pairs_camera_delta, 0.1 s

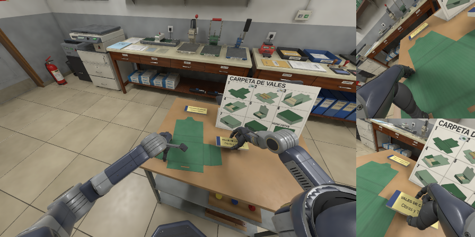R 268 119 643, -33 63 71, 17 -70 70, 32, tips 16 16 124, 15 80 125, 6 45 63, -10 43 56, -22 42 51. L -54 154 666, 0 69 72, -13 71 -69, 96, tips 13 16 120, 20 -108 123, 2 -111 123, -12 -108 121, -29 -105 102. Base. Camera 587, 0 -71 -70

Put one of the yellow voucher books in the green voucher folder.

R: position x=-8 y=+0 z=-3 rotation rx=-0.1 ry=-1.3 rz=-1.2 grip=-15 thumb thumb_x=+1 thumb_y=+22 thumb_z=-4 index index_x=+3 index_y=-22 index_z=-4 middle middle_x=+0 middle_y=+0 middle_z=+0 ring ring_x=+0 ring_y=+0 ring_z=+0 little little_x=+0 little_y=+0 little_z=+0 | L: position x=+6 y=+7 z=+5 rotation rx=-1.5 ry=+0.4 rz=+0.2 grip=-1 thumb thumb_x=+2 thumb_y=-3 thumb_z=+1 index index_x=+0 index_y=+4 index_z=+1 middle middle_x=+2 middle_y=+4 middle_z=+2 ring ring_x=+0 ring_y=+0 ring_z=-1 little little_x=+1 little_y=-1 little_z=-1 | base forward=+0 left=+0 turn_left=+0.0
